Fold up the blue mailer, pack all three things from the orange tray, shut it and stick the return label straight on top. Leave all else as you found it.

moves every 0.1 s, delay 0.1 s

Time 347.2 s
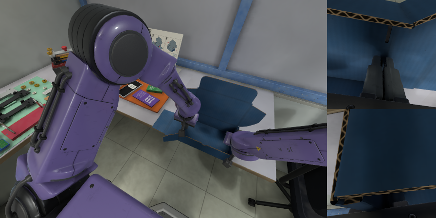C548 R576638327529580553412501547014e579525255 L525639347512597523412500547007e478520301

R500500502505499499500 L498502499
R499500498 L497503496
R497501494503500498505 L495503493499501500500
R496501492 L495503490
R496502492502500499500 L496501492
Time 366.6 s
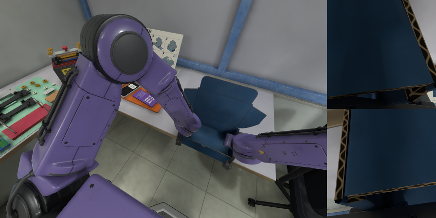C548 R576638325528580552412499548013e580525254 L525638355512577562416475548049e478523306

L504499503505500493483
hold
hold
hold
L499502505
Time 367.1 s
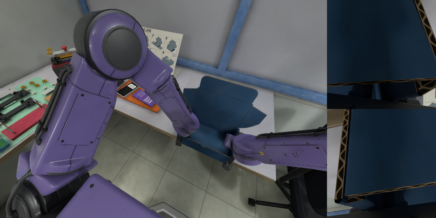C548 R575638324528580553412499548013e580524254 L526636354518576562415480548025e476522306

L499505505
L499509506
L499513506
L498517506503499499515
L498518506
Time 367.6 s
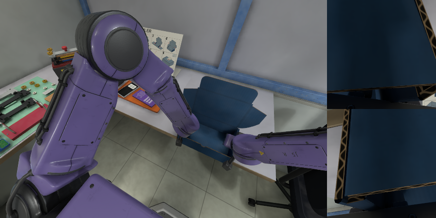C548 R575638325528580552412499548013e580525255 L526637354518576563415480548024e476523307

L498519506
hold
hold
hold
hold
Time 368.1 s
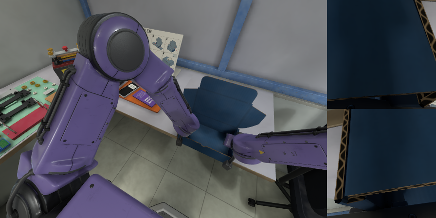C548 R576639325528580552412499548013e580525255 L526638355517577562415480548039e477524308

L499518507506500498500
hold
L499519507
L498520507506499498500
hold
